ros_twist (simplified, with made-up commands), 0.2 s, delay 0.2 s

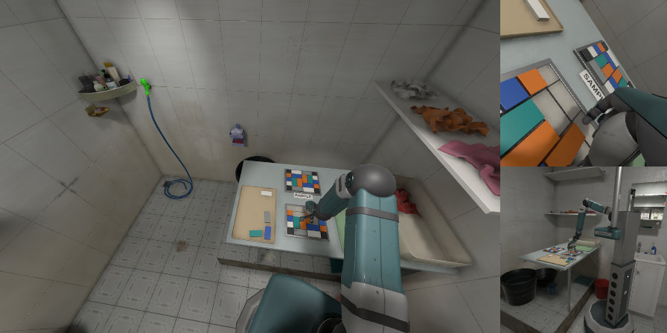R 547 138 900, -2 -19 -98, 87 48 -11, 46, tips 15 4 124, 15 88 125, 7 43 74. Base. Camera 8 213 1790, 58 34 -74, 50 -86 0

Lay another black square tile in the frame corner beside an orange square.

twist: {linear: {x: 0.153, y: -0.151, z: 0.029}, angular: {x: -0.04, y: -0.12, z: -0.23}}
gripper: {position: 0.030}
thumb: {thumb_x: 0.000, thumb_y: -0.006, thumb_z: 0.000}
index: {index_x: 0.000, index_y: -0.005, index_z: 0.000}
middle: {middle_x: 0.000, middle_y: 0.000, middle_z: 0.000}
cmd_vel: {linear: {x: 0.000, y: 0.000}, angular: {z: 0.00}}
